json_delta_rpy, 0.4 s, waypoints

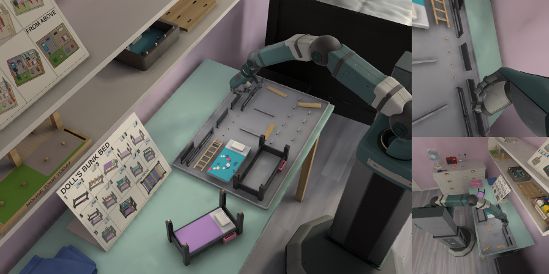R -84 -676 116, -45 10 -89, 47 -81 -34, 19, tips 15 30 124, 24 64 125, 6 64 125. Base. Camera 1194 106 1508, -52 -41 -75, -61 80 -1

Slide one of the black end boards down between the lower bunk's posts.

{"arm": {"position": {"x": -9.9, "y": -37.5, "z": -14.1}, "rotation": {"roll": -12.1, "pitch": -10.5, "yaw": -18.6}, "grip": 0.19, "thumb": {"thumb_x": -0.1, "thumb_y": 0.2, "thumb_z": 0.0}, "index": {"index_x": 0.2, "index_y": 0.3, "index_z": 0.2}, "middle": {"middle_x": 0.0, "middle_y": -0.2, "middle_z": 0.1}}}
